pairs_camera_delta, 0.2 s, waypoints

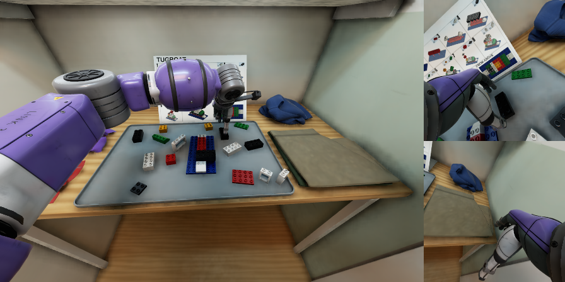R 451 57 255, 0 77 64, 48 -56 68, 96, tips 15 -12 123, 21 106 124, 4 106 125, -13 107 122. L 47 -64 569, -1 78 63, 11 62 -77, 72, tips 15 -3 124, 24 -90 126, 6 -90 125, -10 -40 66. Base. Head 21 39. Camera 371, 0 -77 -64

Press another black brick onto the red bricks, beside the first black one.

R: position x=+0 y=+0 z=+0 rotation rx=+0.0 ry=+0.0 rz=+0.0 | L: position x=+3 y=+4 z=+10 rotation rx=+0.6 ry=-0.1 rz=-0.1 grip=+1 thumb thumb_x=+0 thumb_y=+0 thumb_z=+0 index index_x=+0 index_y=+0 index_z=+0 middle middle_x=+0 middle_y=-1 middle_z=+0 ring ring_x=+0 ring_y=+0 ring_z=+0
